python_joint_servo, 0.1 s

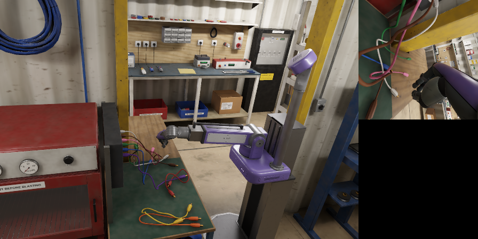R joints 5 95 61 -49 -86 37, 588 -198 197, -39 -35 -85, 60 -80 5, 2, tips 15 39 122, 24 57 122, 7 56 122, -9 31 78, -18 32 70. Torso joints 703. Base. Camera 988 1286 1157, -28 -85 -45, -96 28 8
arm.servo_j([0.088, 1.658, 0.061, -0.851, -1.506, 0.650])
arm.gripper.move(0.002)
arm.move_thumb(0.015, 0.039, 0.122)
arm.move_index(0.024, 0.057, 0.122)
arm.move_middle(0.007, 0.056, 0.122)
arm.move_ring(-0.009, 0.031, 0.078)
arm.move_little(-0.018, 0.032, 0.070)
torso.move(0.703)
base.move(0.000, 0.000, 0.000)

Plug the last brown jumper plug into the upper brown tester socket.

arm.servo_j([0.092, 1.606, 0.078, -0.882, -1.709, 0.897])
arm.gripper.move(0.003)
arm.move_index(0.024, 0.056, 0.122)
arm.move_middle(0.006, 0.056, 0.123)
arm.move_little(-0.018, 0.032, 0.071)
